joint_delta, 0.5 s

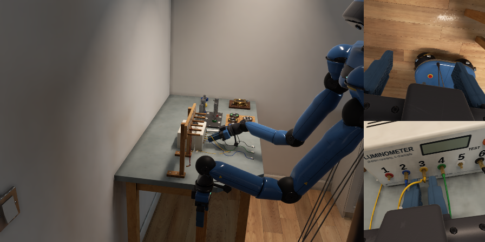R joints 34 19 71 49 -47 -60, 667 -458 45, 88 8 -47, 9 -100 0, 15. L joints 8 25 85 0 -110 -8, 572 285 57, 0 0 -100, 0 -100 0, 94. Torso joints 656. Base. Camera 409 1351 888, 22 -90 -37, -97 -25 3

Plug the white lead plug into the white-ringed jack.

R472428724300328718500 L500501498500501500500 B500500500
